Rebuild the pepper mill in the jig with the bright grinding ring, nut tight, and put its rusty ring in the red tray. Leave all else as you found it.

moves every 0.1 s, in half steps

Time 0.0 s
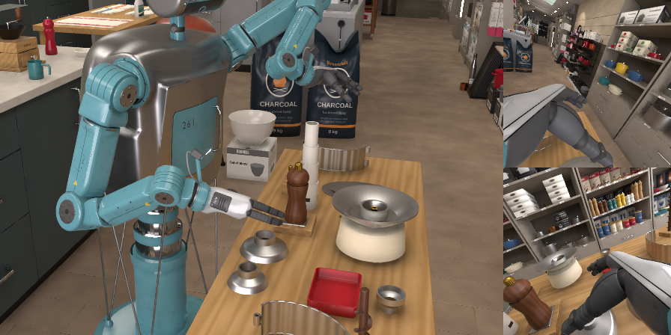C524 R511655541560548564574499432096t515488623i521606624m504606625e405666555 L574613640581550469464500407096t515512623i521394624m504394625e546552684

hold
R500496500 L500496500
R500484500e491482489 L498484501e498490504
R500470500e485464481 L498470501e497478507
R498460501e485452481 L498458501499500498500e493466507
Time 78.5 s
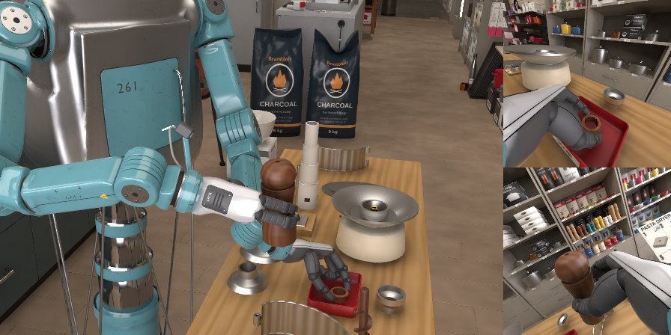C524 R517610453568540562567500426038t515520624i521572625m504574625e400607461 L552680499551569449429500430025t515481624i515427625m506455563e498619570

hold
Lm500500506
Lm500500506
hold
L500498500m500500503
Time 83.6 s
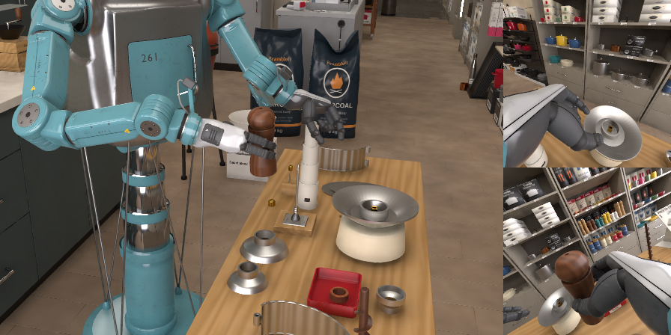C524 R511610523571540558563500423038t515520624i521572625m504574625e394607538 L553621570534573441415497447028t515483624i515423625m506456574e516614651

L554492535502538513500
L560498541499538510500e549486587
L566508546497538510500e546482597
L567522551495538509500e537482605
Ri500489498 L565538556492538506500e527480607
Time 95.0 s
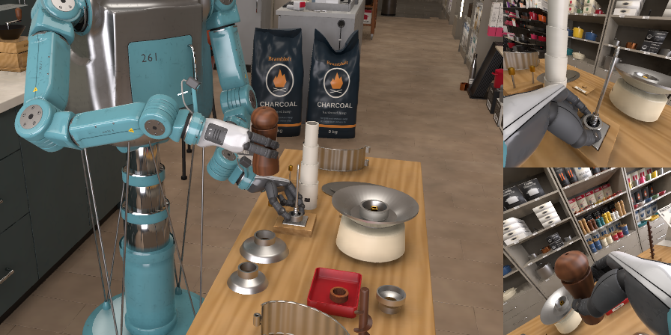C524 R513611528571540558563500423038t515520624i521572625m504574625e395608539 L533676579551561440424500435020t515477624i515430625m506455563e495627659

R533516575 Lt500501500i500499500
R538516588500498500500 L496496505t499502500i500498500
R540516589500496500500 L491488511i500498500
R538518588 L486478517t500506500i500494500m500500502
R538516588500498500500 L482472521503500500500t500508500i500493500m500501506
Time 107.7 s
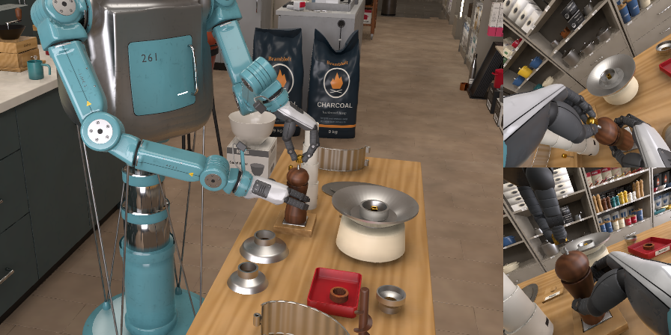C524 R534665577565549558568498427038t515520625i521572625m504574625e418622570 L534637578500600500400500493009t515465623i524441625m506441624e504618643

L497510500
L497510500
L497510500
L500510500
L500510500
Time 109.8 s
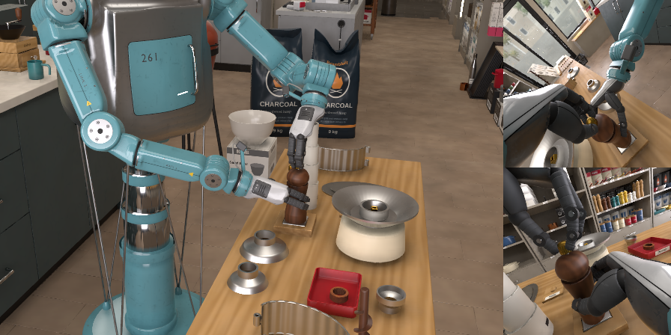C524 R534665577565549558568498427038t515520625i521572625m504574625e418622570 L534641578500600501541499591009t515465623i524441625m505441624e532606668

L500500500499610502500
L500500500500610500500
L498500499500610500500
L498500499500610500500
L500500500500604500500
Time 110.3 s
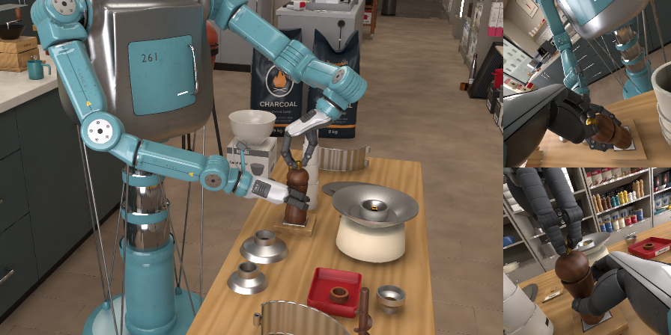C524 R534665577565549558568498427038t515520625i521572625m504574625e418622570 L534641578499600500599501513009t515466623i524441625m505441624e534593644

L500500500501566498500
L500500500501524498500i498509497m501507498
hold
L500500500
Lt501488496i498507498m500505498
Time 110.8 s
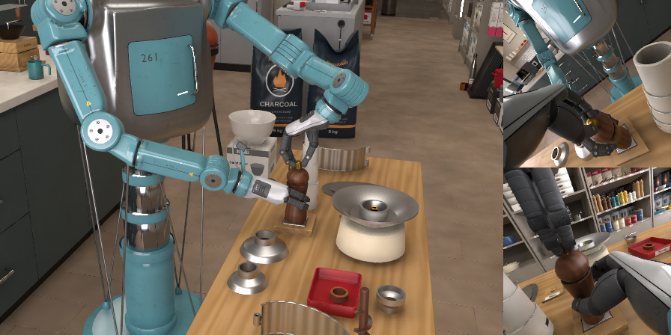C524 R534665577565549558568498427038t515520625i521572625m504574625e418622570 L534640578499600500600501493010t515466624i524441625m507441625e531587635

Lt500496499i499502499m499502499
L500500500498496499500t500501500i500499500m499500500
L500500500498490499500t500501500m500498500
L500500500500478500500t500501500i500498500m500498500
L500502500500446500500t500501500i500497500m500497500
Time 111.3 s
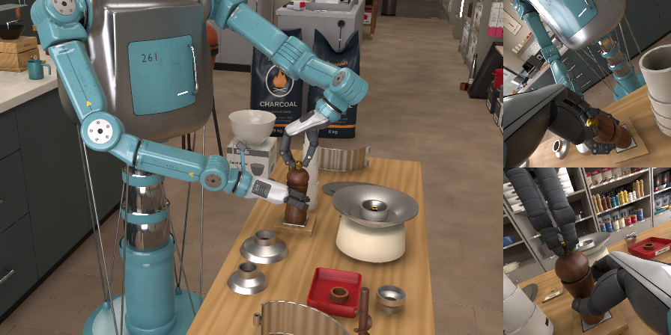C524 R534665577565549558568498427038t515520625i521572625m504574625e418622570 L534640577500600500600500507015t514469624i524439625m506439625e532589638

L500502500500416500500t501504500i500495500m500495500
L500500503500402500500t501505500i500495500m500495500
L502500501499398502500t501504500
L500500500499398502500t500502500
L500500500499398502500
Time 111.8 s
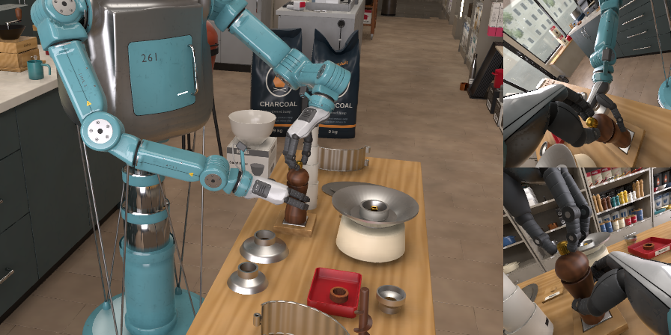C524 R534665577565549558568498427038t515520625i521572625m504574625e418622570 L534641578501600501556499583025t515473624i524434625m506434625e534602662

L500500500499398502500
L497500500499398502500
L498498499500398500500e463542521
L500500500500398500500
L498500499498398499500
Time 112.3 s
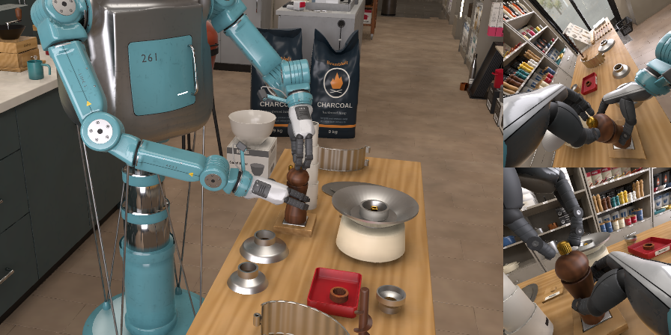C524 R534665577565549558568498427038t515520625i521572625m504574625e418622570 L534641578500600500465500594025t515474624i524434625m506433625e526612670

L500500500498398499500
L500502500500398500500
L500502500503398500500
L498502499503398500500
L498500499503400500500
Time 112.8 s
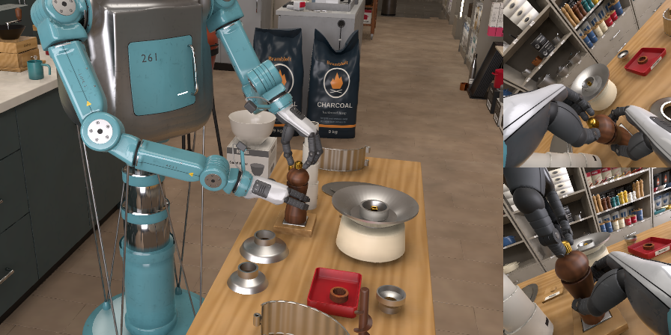C524 R534665577565549558568498427038t515520625i521572625m504574625e418622570 L535640578500600499404500527025t515474624i524434625m506433625e511620655

L498502499503404500500
L500500497501410498500e428486415
L497500500503438500500e430490435
L493502502504474501500
L496502502503494500500
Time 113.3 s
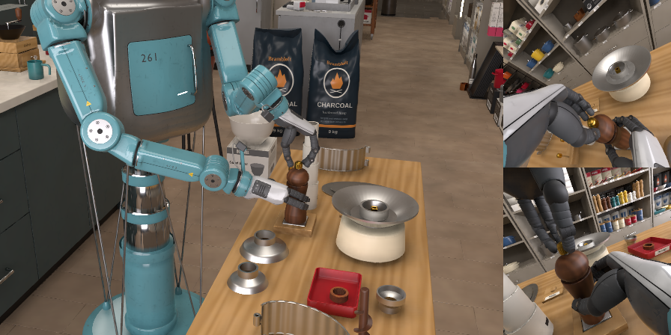C524 R534665577565549558568498427038t515520625i521572625m504574625e418622570 L534640578500600500404500472025t515474624i524434625m506433625e496618638

L500502500
Lt500499500m500501500
Lt500495500i500503500m500504500
L498500499500502500500
L500500497500504500500i500503500m500505500
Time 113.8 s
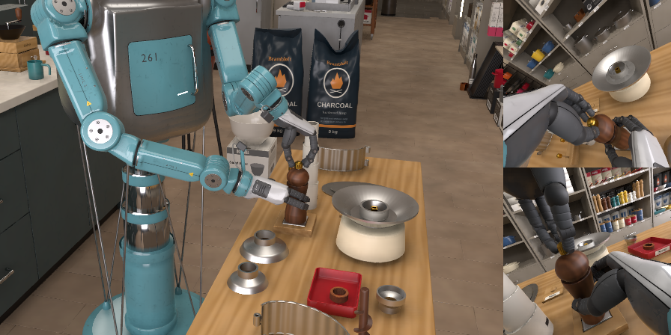C524 R534665577565549558568498427038t515520625i521572625m504574625e418622570 L534641577500600500404500473018t515470624i524436625m506437625e496618638

Lt500497500i500503500m500505500e510500503
L500502500500504500500t500497500i500503500
L500502500500506500500t500501500i500504500
L500500500500512500500t500499500i500499501m500501500e521498513
L500500500500518500500t501492498i500502499m500504498e534498521
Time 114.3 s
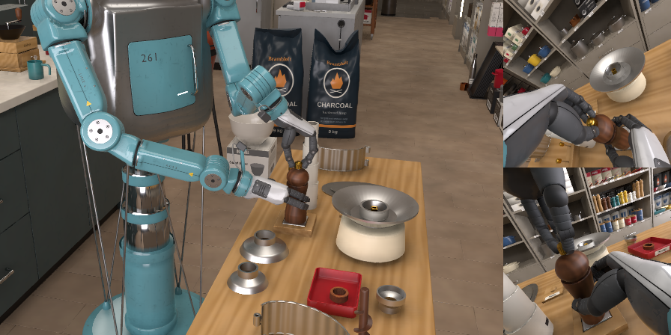C524 R534665577565549558568498427038t515520625i521572625m504574625e418622570 L534641577501600500402501480015t515469624i524439625m506440626e499618640

L500500500500544500500t502484495i499505498m500507497e549504542
L500500500502576501500t502481493i499508497m500509496
L502500501502594501500i499506498
L501500498499600502500t500483494i499507498m499509496e558500583
L501500498499602502500
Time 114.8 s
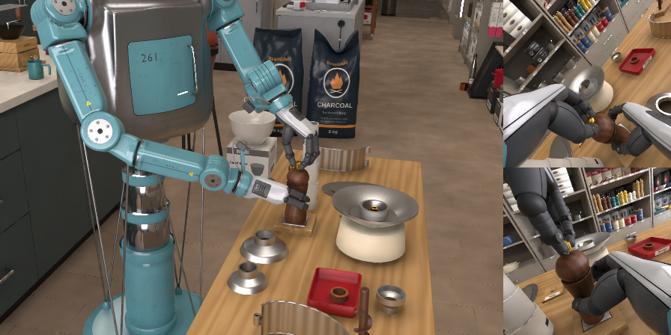C524 R534665577565549558568498427038t515521625i521572625m504574625e418622570 L534641577500600501415500552010t517466624i524441625m506442625e512619656

L500500500500602500500
L500500500499602502500t499483494
L501500498499602502500
L501500498499600502500
L500500500499600502500
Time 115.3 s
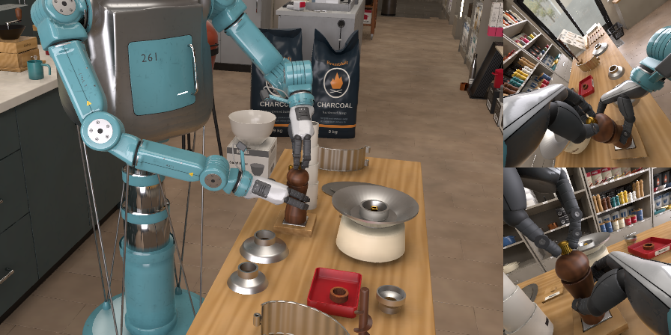C524 R534665577565549558568498427038t515520625i521572625m504574625e418621570 L534641578501600501492500600009t517466624i524441625m505442625e527611671

L501500498499600502500
L501500498500600503500t498484494
L501500498500600503500
L498500499500600500500
L498498499500602500500
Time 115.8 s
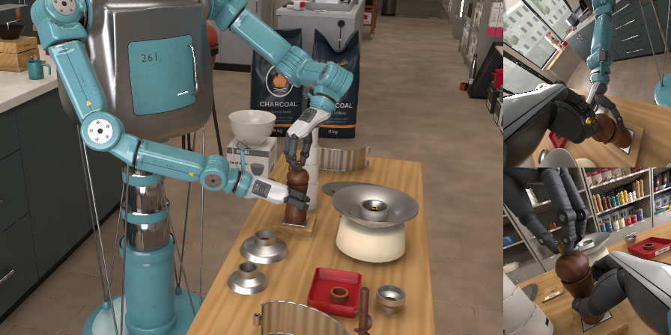C524 R534665577565549558568498427038t515520625i521572625m504574625e418622570 L535641578501600500575500566009t517466623i524441625m505442625e535600661

L498498499500602500500
L498500499500602500500t497484494
L498500499501600498500
L498498499503570500500
L497498500503532500500
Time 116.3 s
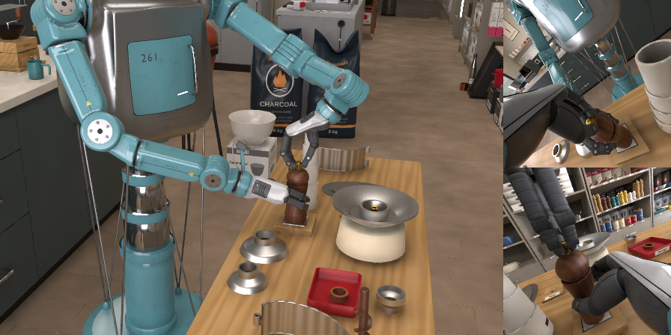C524 R534665577565549558568498427038t515520625i521572625m504574625e418622570 L534641577499600500600501494009t516466623i524441625m505442625e532587636

L499498502501508498500
hold
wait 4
L498498499
hold
Lt497484494m501509496
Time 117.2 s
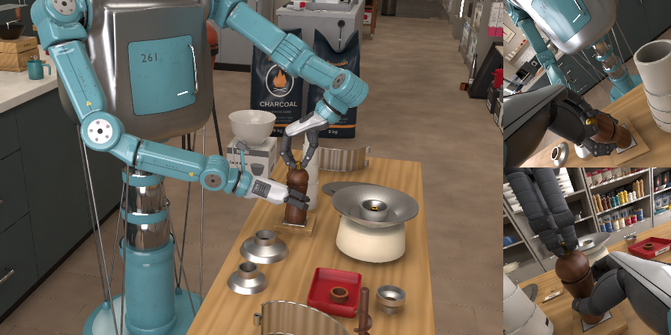C524 R534665577565549558568498427038t515520625i521572625m504574625e418622570 L534641577500600500600500493009t516466623i524441625m505442625e531587635

hold
Lt498490497i499504499m500506498
Lt500497499i500501499m499502499
L500498500500496500500t501500500i500499500m499500500
L500498500500488500500t501501500i500498500m499499500
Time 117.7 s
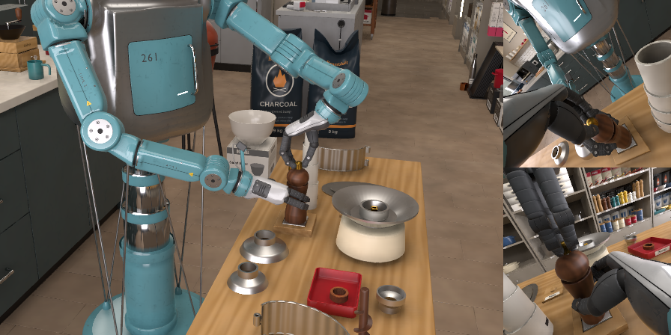C524 R534665577565549558568498427038t515520625i521572625m504574625e418622570 L534641577500600500600500495013t515468624i524440625m506440625e531587635

L500498500500472500500t500501499i500498500m500498499
L500500500500440500500t500501499i500497500m500497499
L500502500500412500500t500503500i500496500m500496500
L500502503500400500500t500503500i500497500
L500500503500398500500
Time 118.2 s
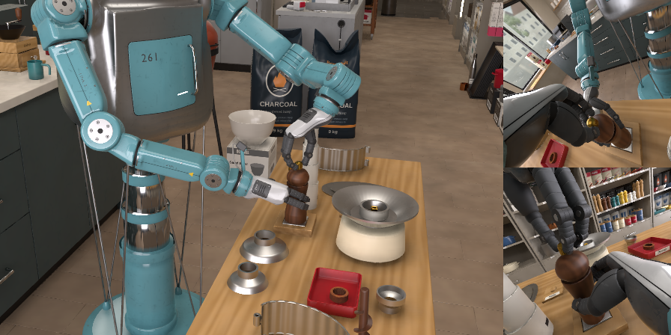C524 R534665577565549558568498427038t515520625i521572625m504574625e418621570 L534641577501600501580499559020t515472624i524436625m505436625e535597653

L500500500497398500500i500499500m500497500
L500500500497398500500i500498500m501497500
L499500502499398502500t500501501i500498501
L499500502499398502500
L498500499499400502500
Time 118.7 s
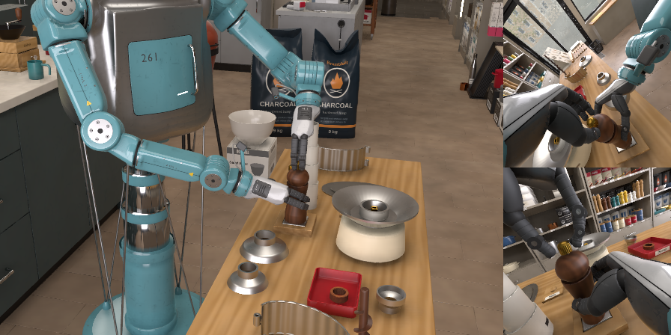C524 R534665577565549558568498427038t515520625i521572625m504574625e418621570 L534641578500600500499500600025t515473624i524433626m506433625e532606671

L498500499500400500500
L500500500500398500500e445546472
L501502498500396500500
L500502500500398500500
L498502499501398498500
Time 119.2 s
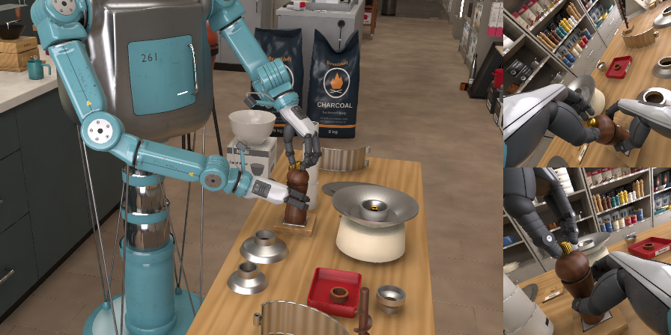C524 R534665577565549558568498427038t515520625i521572625m504574625e418621570 L535640577500600499419500558025t515473624i524433626m506433625e518617663

L498502499503398500500
L498500499503400500500
L498500499503404500500
L498500499503412500500e414494413
L497502500503444500500e421498438
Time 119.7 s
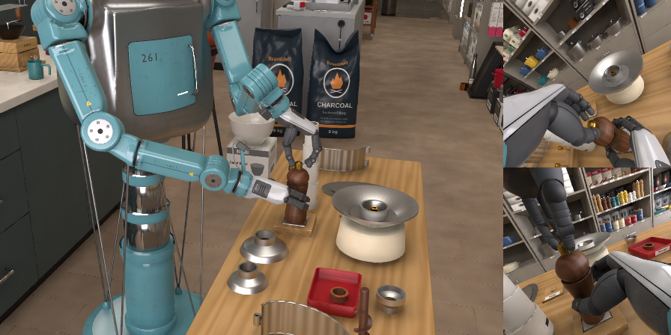C524 R534665577565549558568498427038t515520625i521572625m504574625e418622570 L535640577500600499403499477025t515473624i524433626m506433625e501618641

hold
hold
L499502502503500500500
hold
Lt500497500i500503500m500502500
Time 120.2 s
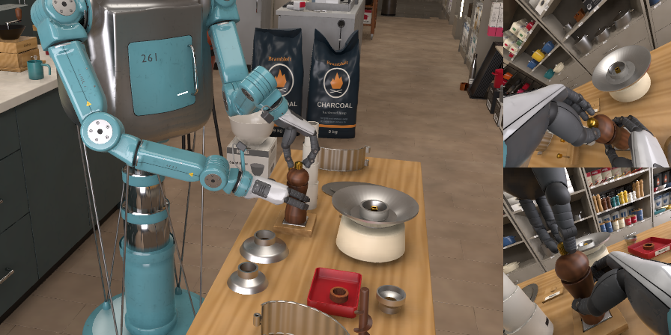C524 R534665577565549558568498427038t515520625i521572625m504574625e418622570 L534641577500600500404500473025t515473624i524433626m506433625e496618638

Lt500494500i500506500m500505500
L497500500
L497500500500502500500t500495500i500506500m500505500
L500500500500504500500t500498500i499502500m500502500
L500500500500506500500t500494498i499504499m500502499
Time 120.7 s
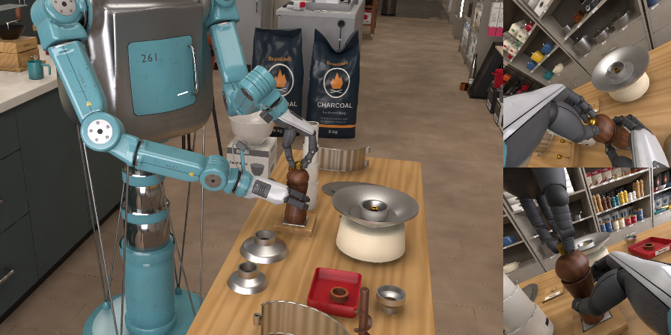C524 R534665577565549558568498427038t515520625i521572625m504574625e418622570 L534640577500600500403500475014t515468625i524439626m506439625e496618638

L500500500500506500500t501489496i499505498m500503498e512500508
Rt501520495 L500500500500512500500t501486495i499507497m500505497e522500514
L500500500500522500500t501486496i499508497m500506498e530502523
L502500501500550500500t501486495i498509497
L502498501500580500500
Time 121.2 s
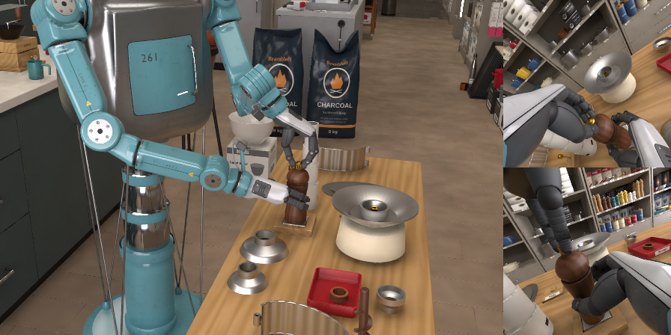C524 R534665577565549558568498427038t515521625i521572625m504574625e418622570 L534641577501600501400501503010t515466624i524440625m506440624e502619644

L500498500500596500500t501484494i498509497m500506497e557510581
L500500500500600500500t502482494i498510497m499507497e572494582
L500500500500602503500
L500498500500602503500t502482494
L500498500499602502500m500507497
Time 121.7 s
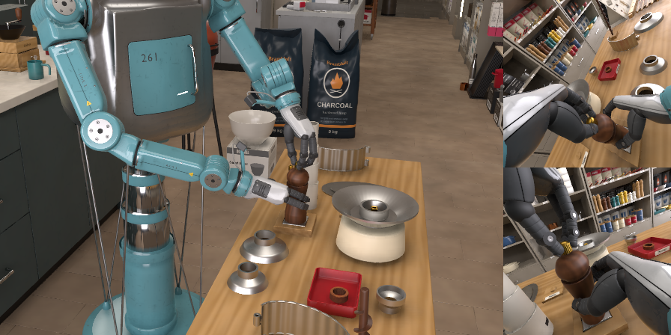C524 R534665577565549558568498427038t515521624i521572625m504574625e418622570 L534641578501600501443500582010t515465624i524441626m505440624e518617664

L500500500499602502500
L500500500499600502500
L501500498500600503500
L501500498500600503500
L500500500499600502500
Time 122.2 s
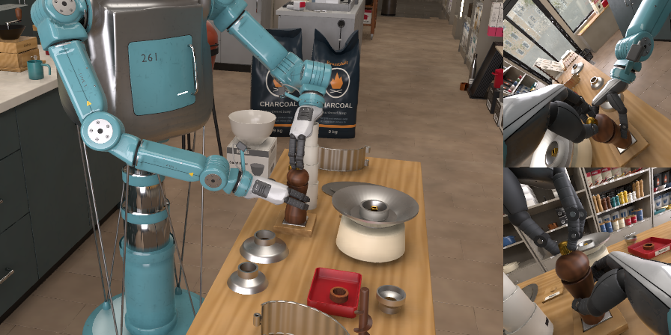C524 R534665577565549558568498427038t515521624i521572625m504574625e418622570 L534641578501600500532500595010t515466624i524441625m506441624e532606669

L500498500499600502500
L498498499500602500500
L497500497500602500500
L498500499500600500500
L498498499500600500500
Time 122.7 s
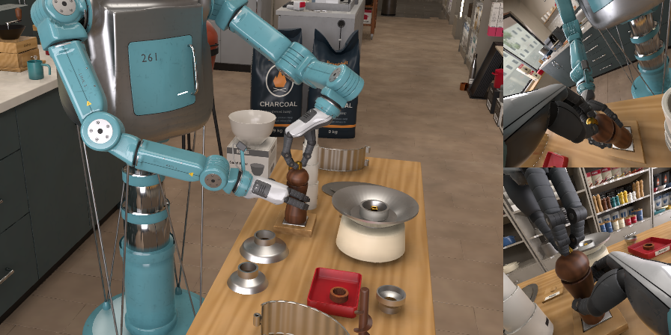C524 R534665577565549558568498427038t515521624i521572625m504574625e418622570 L534641578500600499595500530010t515466624i524441626m506441624e535595650

L498498499500596500500
L498498499501564498500
L498498499501526498500
hold
hold
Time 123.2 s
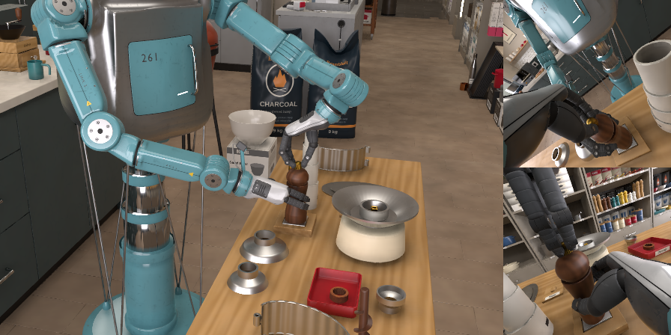C524 R534665577565549558568498427038t515520624i521572625m504574625e418622570 L534641577499600499600501493010t515466624i524441626m506441624e531587635

Lt501486495i499508497m500505498
L498498499501496498500t500495498i499503499m500502499
L500500500500490500500t500501500i500499500m500499500
L500500500500478500500t500501500i500498500
L499500502500446500500t500501500i500498500m500498500
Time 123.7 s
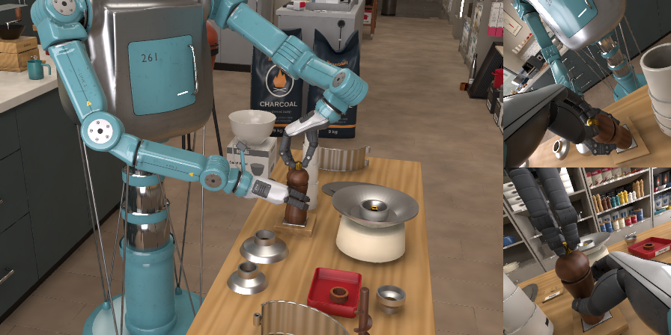C524 R534665577565549558568498427038t515521624i521572625m504574625e418622570 L534641577500600500600500506014t515468624i524439626m506440624e532589638

L500500500498416499500t500501500i500497500m500497500e527546591
L500500503500400500500t501504500i500494500m500494500
L500500503499398502500t501505500
L500500500499398502500m500497501
L500500500499398502500t500502500
